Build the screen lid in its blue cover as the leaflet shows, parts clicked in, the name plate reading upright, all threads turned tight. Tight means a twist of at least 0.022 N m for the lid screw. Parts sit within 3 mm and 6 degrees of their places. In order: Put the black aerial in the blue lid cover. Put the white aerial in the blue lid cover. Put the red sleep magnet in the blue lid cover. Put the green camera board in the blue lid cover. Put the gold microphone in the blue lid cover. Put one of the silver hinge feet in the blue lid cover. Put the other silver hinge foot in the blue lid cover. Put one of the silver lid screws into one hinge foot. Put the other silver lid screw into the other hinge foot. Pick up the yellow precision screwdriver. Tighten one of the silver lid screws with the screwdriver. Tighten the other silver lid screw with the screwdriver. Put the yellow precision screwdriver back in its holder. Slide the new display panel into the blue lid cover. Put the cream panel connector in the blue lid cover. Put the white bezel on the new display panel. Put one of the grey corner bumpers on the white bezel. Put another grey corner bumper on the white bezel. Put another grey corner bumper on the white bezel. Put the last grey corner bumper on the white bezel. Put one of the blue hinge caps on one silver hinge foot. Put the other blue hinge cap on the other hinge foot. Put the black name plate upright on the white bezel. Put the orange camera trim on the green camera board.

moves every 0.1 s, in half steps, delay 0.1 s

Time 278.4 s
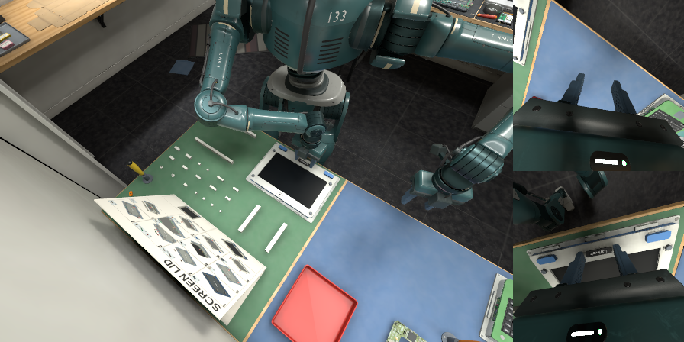C561 R538695365500600500580500440052e465622365 L604661310499600500596501471050e658592361

R500500498500500500475
hold
hold
hold
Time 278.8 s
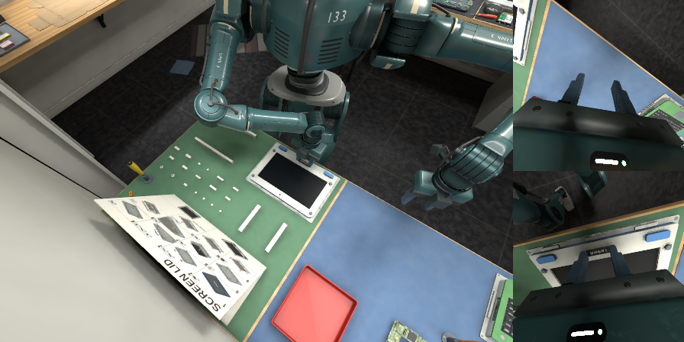C561 R538695365500600501580500440035e465622365 L604661310499600500596501471050e658592361

hold
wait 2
R500502500
R500506500
R500510502
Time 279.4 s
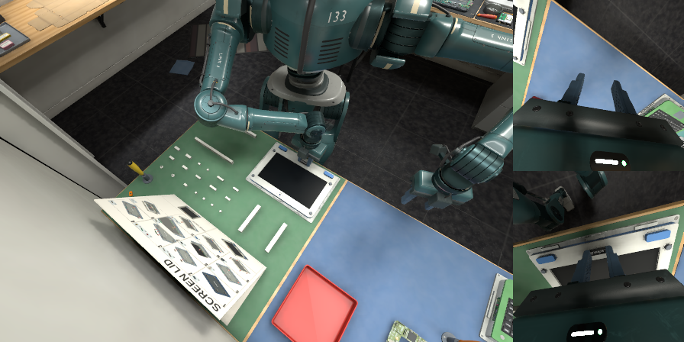C561 R538695365500600500580500440027e465622365 L604661310499600500596501471050e658592361

R500512502
R500516502
R500520502
hold
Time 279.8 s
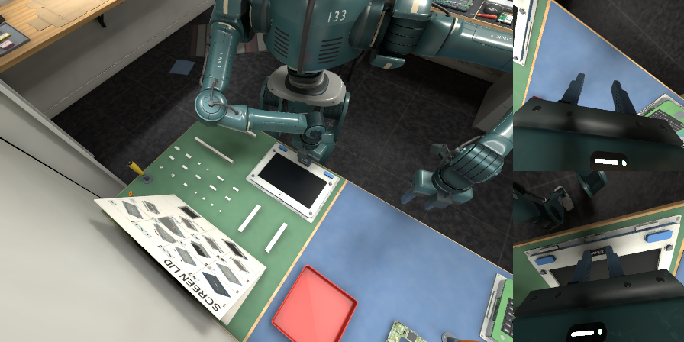C561 R538696365500600500580500440027e465622365 L604661310499600500596501471050e658592361

hold
R500512500
R500508500
R500498500
R500492502
R500490502
